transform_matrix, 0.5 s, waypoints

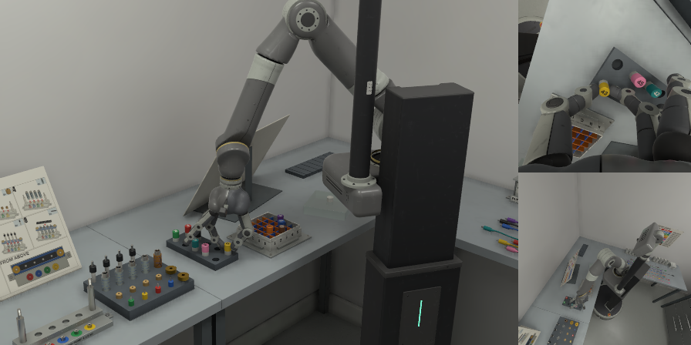R 137 454 56, 3 5 -100, 48 88 6, 15, tips 0 -21 175, 30 110 169, 0 17 178, -30 111 168. Camera -1583 871 976, 89 -26 -37, -28 -96 1
matrix: -0.877 0.480 0.028 0.137 0.481 0.876 0.047 0.454 -0.002 0.055 -0.998 0.056; gripper: 0.015; thumb: 0.000 -0.021 0.175; index: 0.030 0.110 0.169; middle: 0.000 0.017 0.178; ring: -0.030 0.111 0.168

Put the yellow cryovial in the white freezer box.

matrix: -0.877 0.480 0.028 0.137 0.481 0.875 0.047 0.454 -0.002 0.055 -0.998 0.073; gripper: 0.000; thumb: 0.000 -0.014 0.172; index: 0.030 0.100 0.174; middle: 0.000 0.006 0.174; ring: -0.030 0.105 0.171
